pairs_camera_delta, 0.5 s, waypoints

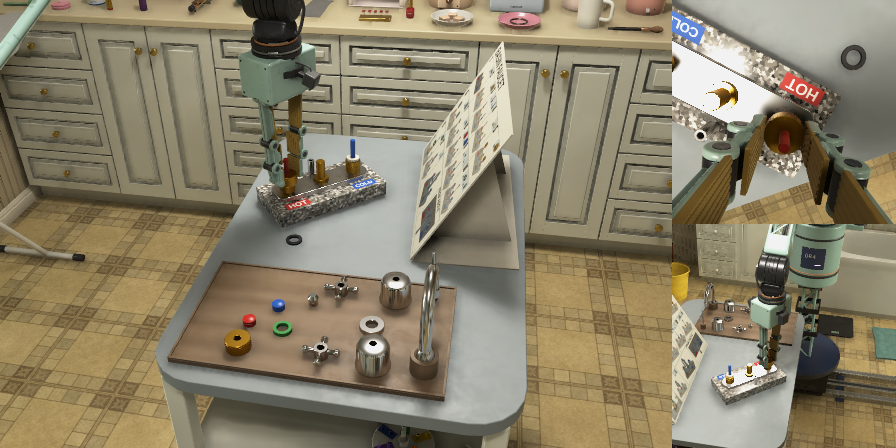R -98 -109 1360, 3 83 56, -66 44 -61, 39. Base. Camera 765, -3 -83 -56

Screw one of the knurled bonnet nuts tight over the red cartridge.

position x=+1 y=-1 z=-1 rotation rx=+0.4 ry=+13.1 rz=+8.9 grip=-10 | base forward=+0 left=+0 turn_left=+0.0
